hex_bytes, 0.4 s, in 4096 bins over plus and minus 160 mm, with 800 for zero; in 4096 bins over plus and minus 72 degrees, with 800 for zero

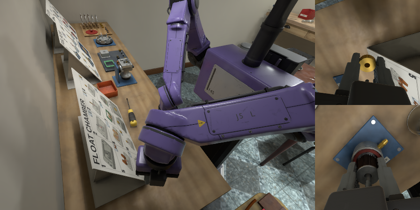R 75 539 386, 0 100 0, 14 0 99, 33. L 33 430 159, 0 100 0, -100 0 4, 26. Base. Camera 603, 7 70 71, 100 -9 0

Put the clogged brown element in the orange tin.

813806507800800800B67800800800800800800C97800800800
